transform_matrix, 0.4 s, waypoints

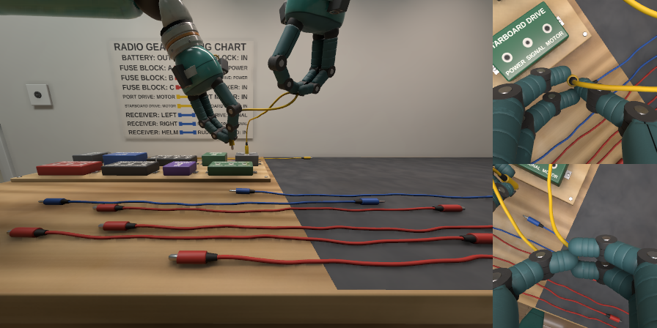R 489 -83 179, 30 11 -95, 46 -89 4, 0, tips 0 -6 129, 12 3 130, -12 4 131. L 522 36 113, 19 -41 -89, -65 -74 20, 0, tips 0 8 145, 12 -12 147, -12 -2 144. Base. Head 0 13. Camera 190 0 124, 98 0 -22, 0 -100 0
right matrix: 0.834 0.461 0.303 0.489 0.450 -0.886 0.110 -0.083 0.319 0.044 -0.947 0.179; gripper: 0.000; thumb: 0.000 -0.006 0.129; index: 0.012 0.003 0.130; middle: -0.012 0.004 0.131
left matrix: 0.739 -0.645 0.192 0.522 -0.537 -0.737 -0.410 0.036 0.406 0.200 -0.892 0.113; gripper: 0.000; thumb: 0.000 0.008 0.145; index: 0.012 -0.012 0.147; middle: -0.012 -0.002 0.144
base: 0.000 0.000 0.000
head: 0.000 0.219

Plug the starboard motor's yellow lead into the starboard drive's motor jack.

right matrix: 0.795 0.548 0.260 0.526 0.548 -0.833 0.082 -0.095 0.261 0.077 -0.962 0.159; thumb: 0.000 -0.002 0.126; index: 0.012 0.000 0.129; middle: -0.012 0.000 0.129
left matrix: 0.805 -0.503 0.313 0.562 -0.436 -0.861 -0.262 0.023 0.402 0.075 -0.913 0.097; thumb: 0.000 0.000 0.141; index: 0.012 0.000 0.142; middle: -0.012 0.000 0.143
